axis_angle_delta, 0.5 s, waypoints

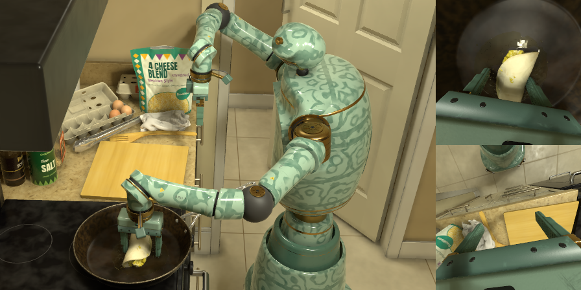R 404 -20 156, 0 0 -100, 0 100 0, 110. L 550 473 20, 0 0 -100, 99 -13 0, 78. Camera 413 1670 1171, -4 -83 -56, -100 1 4

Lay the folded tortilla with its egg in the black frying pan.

right position: 0.0 0.0 0.0
left position: -1.3 0.1 1.1; rotation: -0.71 0.67 0.22 0.1; gripper: 8.2
